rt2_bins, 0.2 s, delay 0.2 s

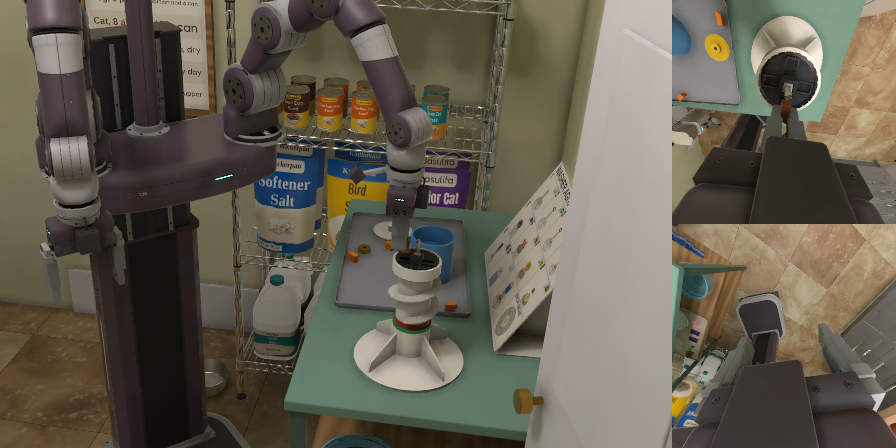R 320 -261 273, 0 0 -100, 0 -100 0, 94. L 448 286 264, 0 0 -100, 70 -71 0, 11. Base. Camera 1469 -553 968, -74 50 -46, 55 84 3

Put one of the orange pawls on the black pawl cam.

0 128 128 128 128 128 128 0 129 129 124 128 128 128 255 128 128 128
